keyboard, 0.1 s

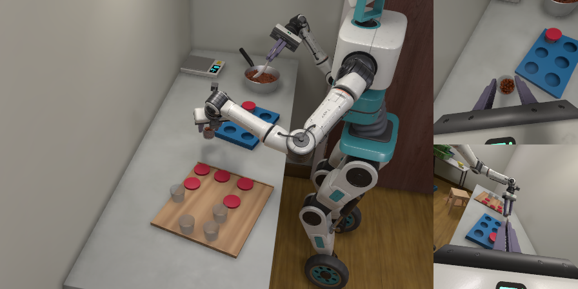R 229 866 1645, -54 24 -81, -81 -40 42, 3. L -23 1003 1337, -12 82 56, 98 1 20, 51. Base. Camera 1091, 1 63 78, 100 -1 0

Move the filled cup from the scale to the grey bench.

R> x3 L> d16 f3 s14 e7 x2
